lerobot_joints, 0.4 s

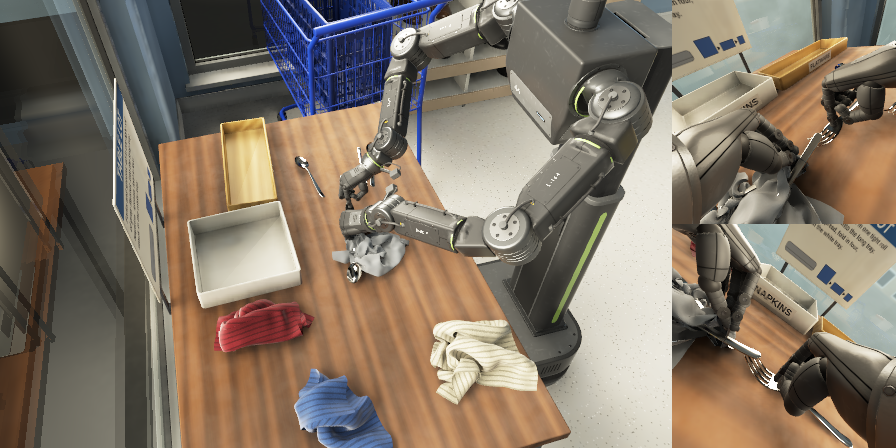R joints 51 40 -91 98 5 -52 93, 524 -113 822, 14 14 -98, 99 0 15, 0, tips 18 37 67, 14 41 105, 5 36 62, -9 34 55, -19 32 51. L joints 56 25 -87 78 57 -28 43, 539 -18 838, -16 -39 -91, -91 42 -1, 0, tips 14 -37 103, 22 -40 105, 4 -39 106, -11 -38 102, -23 -39 91. Torso joints 797. Base. Camera 789 919 1906, -14 -66 -74, -97 24 -3
{"right_j1.pos": 51.0, "right_j2.pos": 39.7, "right_j3.pos": -91.4, "right_j4.pos": 98.3, "right_j5.pos": 5.3, "right_j6.pos": -51.9, "right_j7.pos": 93.1, "right_grip.pos": 0, "right_thumb_x.pos": 18.0, "right_thumb_y.pos": 37.5, "right_thumb_z.pos": 67.2, "right_index_x.pos": 14.4, "right_index_y.pos": 40.6, "right_index_z.pos": 104.7, "right_middle_x.pos": 5.2, "right_middle_y.pos": 36.3, "right_middle_z.pos": 62.4, "right_ring_x.pos": -8.8, "right_ring_y.pos": 33.7, "right_ring_z.pos": 55.5, "right_little_x.pos": -18.8, "right_little_y.pos": 32.2, "right_little_z.pos": 50.6, "left_j1.pos": 55.6, "left_j2.pos": 25.4, "left_j3.pos": -87.3, "left_j4.pos": 78.0, "left_j5.pos": 56.7, "left_j6.pos": -28.0, "left_j7.pos": 43.2, "left_grip.pos": 0, "left_thumb_x.pos": 14.1, "left_thumb_y.pos": -36.7, "left_thumb_z.pos": 103.4, "left_index_x.pos": 22.1, "left_index_y.pos": -39.7, "left_index_z.pos": 104.7, "left_middle_x.pos": 4.0, "left_middle_y.pos": -38.5, "left_middle_z.pos": 105.6, "left_ring_x.pos": -10.7, "left_ring_y.pos": -38.0, "left_ring_z.pos": 102.2, "left_little_x.pos": -22.8, "left_little_y.pos": -39.0, "left_little_z.pos": 91.2, "t1.pos": 797.4, "forward.pos": 0.0, "left.pos": 0.0, "turn_left.pos": 0.0}

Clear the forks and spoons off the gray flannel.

{"right_j1.pos": 49.8, "right_j2.pos": 38.7, "right_j3.pos": -91.2, "right_j4.pos": 95.8, "right_j5.pos": 4.0, "right_j6.pos": -50.5, "right_j7.pos": 93.6, "right_grip.pos": 0, "right_thumb_x.pos": 17.9, "right_thumb_y.pos": 37.9, "right_thumb_z.pos": 67.7, "right_index_x.pos": 13.7, "right_index_y.pos": 41.0, "right_index_z.pos": 105.0, "right_middle_x.pos": 5.1, "right_middle_y.pos": 36.2, "right_middle_z.pos": 62.9, "right_ring_x.pos": -8.8, "right_ring_y.pos": 33.7, "right_ring_z.pos": 55.4, "right_little_x.pos": -18.8, "right_little_y.pos": 32.2, "right_little_z.pos": 50.5, "left_j1.pos": 55.7, "left_j2.pos": 25.2, "left_j3.pos": -87.3, "left_j4.pos": 77.7, "left_j5.pos": 57.1, "left_j6.pos": -27.9, "left_j7.pos": 42.9, "left_grip.pos": 0, "left_thumb_x.pos": 15.0, "left_thumb_y.pos": -50.9, "left_thumb_z.pos": 97.1, "left_index_x.pos": 15.9, "left_index_y.pos": -29.6, "left_index_z.pos": 100.5, "left_middle_x.pos": 3.6, "left_middle_y.pos": -32.3, "left_middle_z.pos": 101.9, "left_ring_x.pos": -10.6, "left_ring_y.pos": -38.7, "left_ring_z.pos": 102.1, "left_little_x.pos": -22.6, "left_little_y.pos": -38.9, "left_little_z.pos": 91.3, "t1.pos": 797.3, "forward.pos": 0.0, "left.pos": -0.1, "turn_left.pos": 0.0}
